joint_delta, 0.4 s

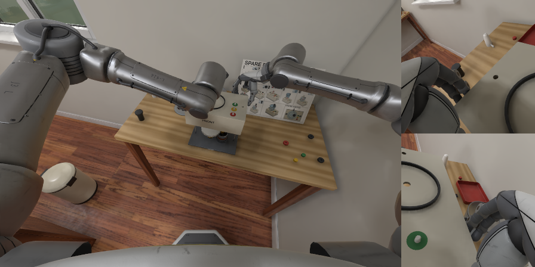R joints 61 62 -60 110 71 -53 31, 675 -182 248, -7 11 -99, 82 57 0, 61, tips 12 9 134, 25 87 135, 6 86 135, -11 44 68. L joints 91 34 -91 118 66 -104 159, 596 36 248, 11 -7 -99, -59 -81 -1, 60, tips 12 -12 134, 26 -89 135, 7 -89 136, -11 -43 71. Torso joints 832. Base. Head 0 52. Camera 132 -3 684, 62 0 -79, 0 -100 0

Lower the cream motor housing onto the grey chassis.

R447477483479446541493482t500510500i500498500m500497500r500501496 L452465458471437524519484t501496500i499511499m500500500r500499500 T496 B500500500
